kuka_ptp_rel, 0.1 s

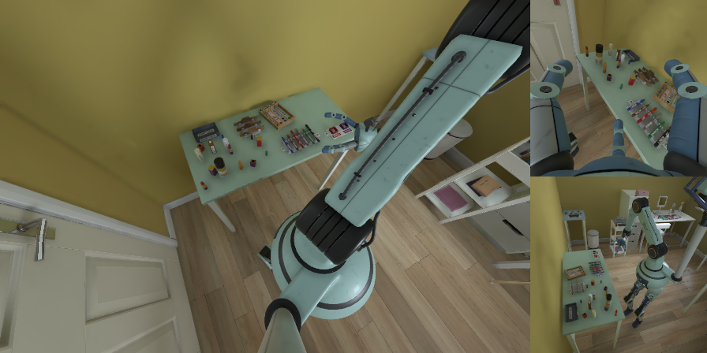R joints 92 38 122 54 91 -60, 161 -285 252, 81 52 -28, 45 -85 -29, 138, tips 0 -77 147, 67 38 147, -67 38 147. Torso joints 291. Base. Camera 17 165 744, 34 -33 -88, -70 -72 0

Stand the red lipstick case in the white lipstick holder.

PTP_REL {A1 -2.56, A2 -0.86, A3 -0.31, A4 -0.76, A5 -1.03, A6 1.62}
GRIP(119.3)
SET_thumb({thumb_x 0.0, thumb_y 2.5, thumb_z -0.6})
SET_index({index_x -3.0, index_y -1.3, index_z -0.5})
SET_middle({middle_x 3.0, middle_y -1.3, middle_z -0.5})
SET_base({forward 0.2, left 0.3, turn_left 0.00})
